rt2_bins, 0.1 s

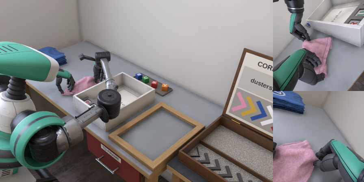R 618 180 41, -13 11 -99, 64 77 0, 2, tips 16 36 125, 22 54 127, 3 53 127, -12 47 122, -28 49 109. L 449 218 26, 0 0 -100, -96 28 0, 27, tips 15 -26 125, 21 -68 125, 4 -68 126, -12 -69 122, -28 -70 109. Base. Camera -164 -936 873, 58 59 -56, 72 -69 2

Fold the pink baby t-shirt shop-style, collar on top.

0 128 128 128 128 128 128 255 128 128 128 128 128 128 128 128 128 128 128 128 128 128 128 128 128 128 128 128 128 183 128 128 128 128 128 128 128 128 128 128 128 128 128 128 128 128 128 128
